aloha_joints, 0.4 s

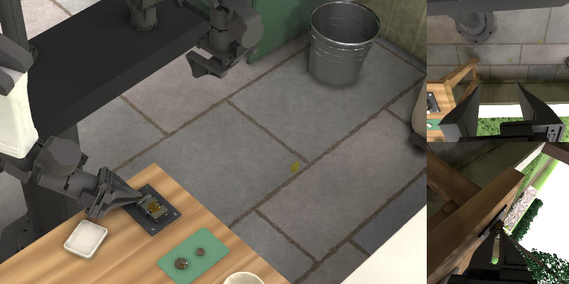R joints 23 34 148 -68 78 59, 424 -68 20, 75 54 -39, 2 57 82, 9. L joints 10 9 107 63 91 12, 326 245 122, 2 1 -100, -3 100 1, 75. Camera 1106 -651 1195, -43 51 -75, 73 68 5
[0.182, 0.163, 1.860, 1.099, 1.589, 0.216, 1.00, 0.403, 0.587, 2.576, -1.184, 1.367, 1.021, 0.12]

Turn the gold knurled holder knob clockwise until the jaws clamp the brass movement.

[0.182, 0.163, 1.860, 1.099, 1.589, 0.216, 1.00, 0.386, 0.649, 2.584, -1.300, 1.326, 1.082, 0.32]
